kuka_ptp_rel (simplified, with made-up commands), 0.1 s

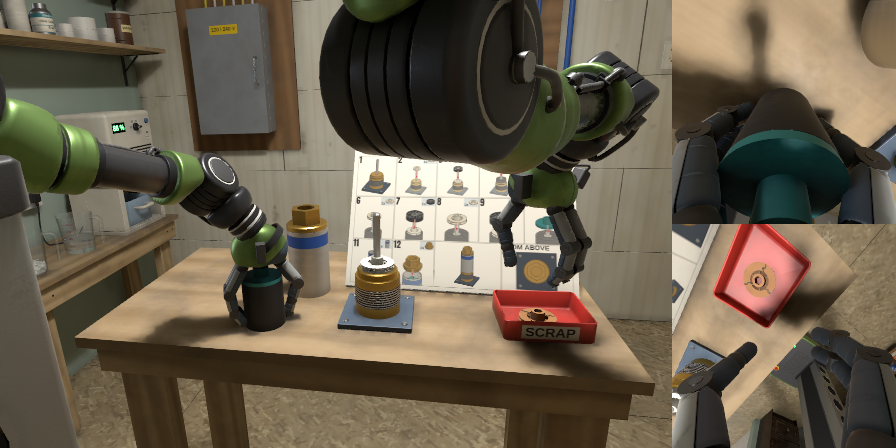R joints 35 0 92 39 -82 102, 448 -398 931, 0 0 -100, -76 -65 0, 59, tips 0 -39 145, 12 38 146, -12 38 146. L joints -21 8 63 38 -48 114, 485 14 821, 0 0 -100, 40 -92 0, 61, tips 0 39 145, 12 -39 147, -12 -38 147. Torso joints 816. Base. Camera -172 -237 1177, 94 18 -29, 17 -98 -4

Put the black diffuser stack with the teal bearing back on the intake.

R: GRIP(59.7)
L: PTP_REL {A1 0.02, A2 -0.41, A3 1.46, A4 -0.56, A5 -0.83, A6 0.83}
L: GRIP(45.1)
L: SET_thumb({thumb_x 0.0, thumb_y -1.6, thumb_z -0.2})
L: SET_index({index_x 0.0, index_y 1.4, index_z -0.6})
L: SET_middle({middle_x 0.0, middle_y 1.9, middle_z -0.6})
